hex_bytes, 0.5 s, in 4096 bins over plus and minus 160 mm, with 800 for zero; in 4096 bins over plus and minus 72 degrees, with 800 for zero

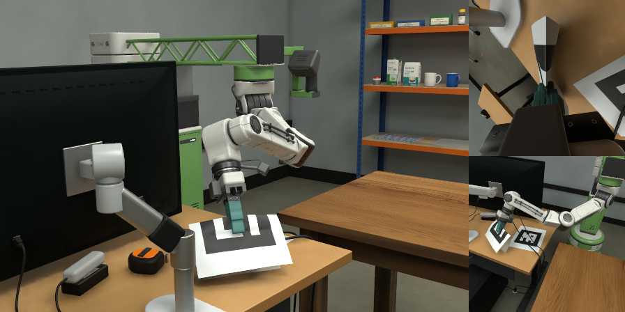R -2 405 1148, 15 87 -48, -26 50 83, 6. Camera 1250, 0 20 98, 100 2 0

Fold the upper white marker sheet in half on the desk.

7DCAA09C39CA8037FDF43
